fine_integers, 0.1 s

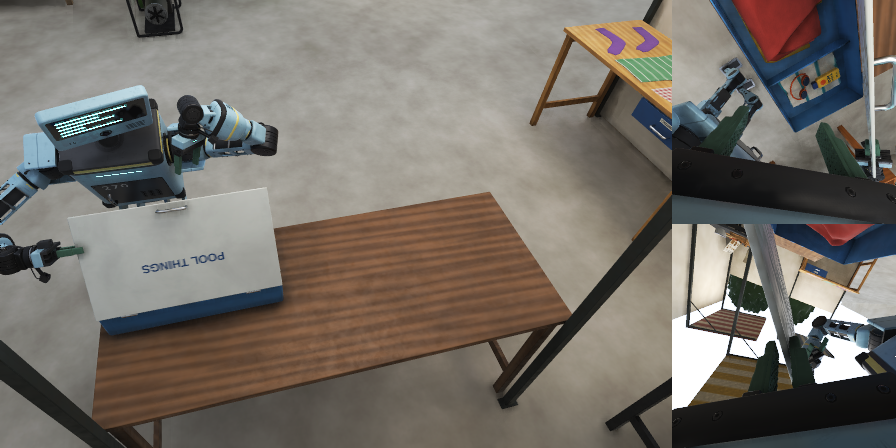R 497 -95 332, 0 100 0, -83 -1 -55, 15. L 297 265 451, 14 -26 -96, 76 -59 27, 80. Base. Camera 1535 473 1488, -64 17 -75, 22 97 3
49659,-9548,33172,-14365,7681,7712,1463,29706,26483,45148,25668,12281,246,8041,0,0,0

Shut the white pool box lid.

47982,-9563,32058,-14595,7076,7090,1446,29713,26511,45167,25671,12284,248,8041,-8,-13,0
